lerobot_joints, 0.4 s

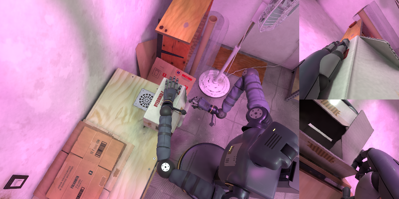R joints 46 69 -117 122 -72 -86 131, 416 -285 818, 83 1 -55, 55 1 83, 24, tips 16 19 106, 17 72 107, 7 44 74, -10 40 66, -22 39 60. L joints 80 2 -92 70 101 -22 -21, 548 -245 936, 10 -45 -89, -21 87 -46, 29, tips 55 -104 74, 26 -144 97, 5 -153 102, -18 -145 97, -40 -123 85. Torso joints 649. Base. Camera 438 310 2161, 17 -34 -93, -89 -45 0
{"right_j1.pos": 46.1, "right_j2.pos": 69.4, "right_j3.pos": -117.4, "right_j4.pos": 121.9, "right_j5.pos": -71.6, "right_j6.pos": -85.6, "right_j7.pos": 130.6, "right_grip.pos": 25, "right_thumb_x.pos": 16.4, "right_thumb_y.pos": 18.7, "right_thumb_z.pos": 106.3, "right_index_x.pos": 16.6, "right_index_y.pos": 72.4, "right_index_z.pos": 107.5, "right_middle_x.pos": 6.5, "right_middle_y.pos": 43.6, "right_middle_z.pos": 74.1, "right_ring_x.pos": -9.9, "right_ring_y.pos": 40.2, "right_ring_z.pos": 66.1, "right_little_x.pos": -21.5, "right_little_y.pos": 39.2, "right_little_z.pos": 59.6, "left_j1.pos": 80.0, "left_j2.pos": 1.6, "left_j3.pos": -91.7, "left_j4.pos": 70.0, "left_j5.pos": 100.6, "left_j6.pos": -22.1, "left_j7.pos": -20.9, "left_grip.pos": 31, "left_thumb_x.pos": 55.0, "left_thumb_y.pos": -104.0, "left_thumb_z.pos": 74.3, "left_index_x.pos": 26.5, "left_index_y.pos": -143.5, "left_index_z.pos": 96.9, "left_middle_x.pos": 4.7, "left_middle_y.pos": -153.1, "left_middle_z.pos": 102.3, "left_ring_x.pos": -17.9, "left_ring_y.pos": -145.0, "left_ring_z.pos": 97.5, "left_little_x.pos": -39.7, "left_little_y.pos": -123.1, "left_little_z.pos": 85.1, "t1.pos": 648.7, "forward.pos": 0.0, "left.pos": 0.0, "turn_left.pos": 0.0}

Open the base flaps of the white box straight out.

{"right_j1.pos": 47.9, "right_j2.pos": 72.1, "right_j3.pos": -117.0, "right_j4.pos": 124.6, "right_j5.pos": -59.4, "right_j6.pos": -74.0, "right_j7.pos": 127.6, "right_grip.pos": 23, "right_thumb_x.pos": 16.8, "right_thumb_y.pos": 19.0, "right_thumb_z.pos": 106.2, "right_index_x.pos": 16.9, "right_index_y.pos": 68.4, "right_index_z.pos": 106.9, "right_middle_x.pos": 6.5, "right_middle_y.pos": 43.3, "right_middle_z.pos": 74.6, "right_ring_x.pos": -10.0, "right_ring_y.pos": 40.6, "right_ring_z.pos": 66.4, "right_little_x.pos": -21.4, "right_little_y.pos": 39.3, "right_little_z.pos": 59.6, "left_j1.pos": 78.5, "left_j2.pos": 0.7, "left_j3.pos": -92.1, "left_j4.pos": 68.2, "left_j5.pos": 100.6, "left_j6.pos": -22.5, "left_j7.pos": -22.9, "left_grip.pos": 33, "left_thumb_x.pos": 56.6, "left_thumb_y.pos": -101.2, "left_thumb_z.pos": 77.4, "left_index_x.pos": 26.5, "left_index_y.pos": -143.3, "left_index_z.pos": 97.1, "left_middle_x.pos": 4.7, "left_middle_y.pos": -152.6, "left_middle_z.pos": 102.5, "left_ring_x.pos": -18.0, "left_ring_y.pos": -144.9, "left_ring_z.pos": 97.6, "left_little_x.pos": -39.7, "left_little_y.pos": -119.8, "left_little_z.pos": 88.4, "t1.pos": 647.2, "forward.pos": 0.0, "left.pos": 0.0, "turn_left.pos": 0.0}
